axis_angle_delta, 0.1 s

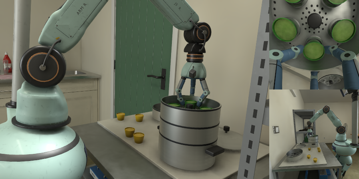R 475 -131 203, 0 0 -100, -17 99 0, 53, tips 0 -33 146, 25 17 148, -36 21 147. Base. Camera -121 -662 394, 53 83 -19, 85 -53 3

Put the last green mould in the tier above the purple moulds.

position: 0.0 0.0 -0.8; rotation: -0.41 -0.90 -0.11 0.1; gripper: 3.9; thumb: 0.0 0.4 -0.1; index: -0.3 -0.4 -0.1; middle: 0.0 0.0 0.0
base: 0.0 0.0 0.0
